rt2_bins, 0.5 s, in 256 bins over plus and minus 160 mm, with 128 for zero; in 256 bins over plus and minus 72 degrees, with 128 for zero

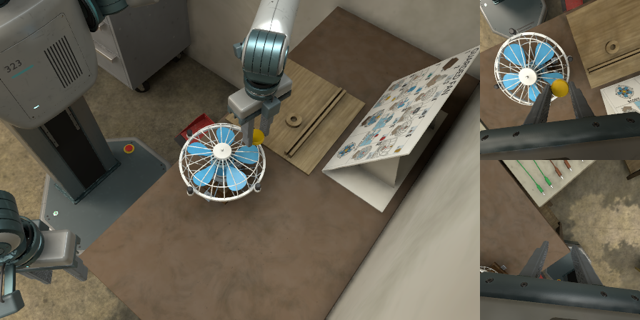R 510 -270 239, 0 0 -100, -72 -70 0, 51. L 577 207 202, 0 0 -100, 24 97 0, 39. Base. Camera 841 -210 952, -29 40 -87, 78 63 3

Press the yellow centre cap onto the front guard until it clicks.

0 128 128 128 128 128 128 153 111 91 128 128 128 127 255 128 128 128
